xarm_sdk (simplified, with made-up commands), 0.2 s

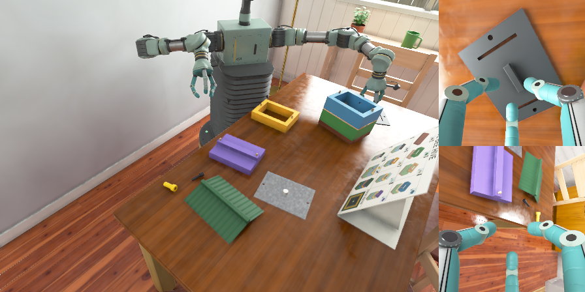R 504 -325 202, 76 -7 -64, 28 -87 42, 50, tips 0 -33 146, 28 17 146, -28 17 146. L 562 548 74, 9 15 -98, 89 -46 1, 39, tips 0 28 147, 24 -14 147, -24 -13 146. Base. Camera 1487 -518 807, -71 19 -68, 24 97 3
right.set_servo_cartesian([503.7, -324.9, 202.2, 147.2, -39.9, 40.1])
right.set_gripper_position(296)
right.move_thumb(0.0, -32.8, 146.5)
right.move_index(28.2, 16.6, 146.4)
right.move_middle(-28.3, 16.6, 146.4)
left.set_servo_cartesian([562.1, 548.3, 73.9, 179.3, -10.0, 63.0])
left.set_gripper_position(233)
left.move_thumb(0.0, 27.6, 146.8)
left.move_index(23.8, -13.7, 146.5)
left.move_middle(-24.0, -13.3, 146.5)
base.move(0.0, 0.0, 0.0)

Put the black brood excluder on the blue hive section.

right.set_servo_cartesian([503.6, -325.1, 202.2, 147.1, -39.9, 40.1])
right.set_gripper_position(300)
right.move_thumb(0.0, -33.4, 146.9)
right.move_index(28.8, 17.0, 146.9)
right.move_middle(-28.8, 17.0, 146.9)
left.set_servo_cartesian([560.1, 551.9, 55.3, 179.9, -9.0, 64.6])
left.set_gripper_position(232)
left.move_thumb(0.0, 27.0, 146.8)
left.move_index(23.9, -13.4, 146.5)
left.move_middle(-24.2, -13.3, 146.4)
base.move(0.2, -0.1, 0.0)
